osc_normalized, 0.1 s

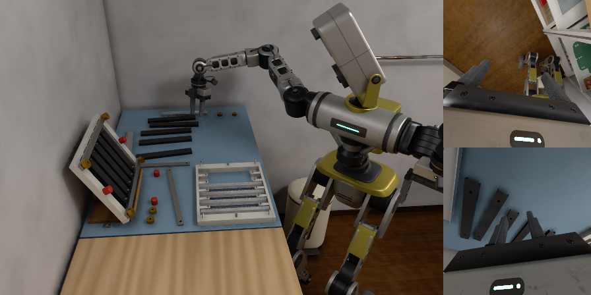R 110 -679 88, 15 1 -99, -3 100 0, 40. L 300 300 222, 0 0 -100, -7 -100 0, 110. Base. Camera 1129 361 818, -64 -56 -53, -66 75 0

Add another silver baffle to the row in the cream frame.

[-0.099, -0.148, 0.001, -0.004, -0.015, -0.236, 0.28, 0.000, 0.000, 0.000, 0.000, 0.000, 0.000, -1.00, 0.000, 0.000, 0.000]
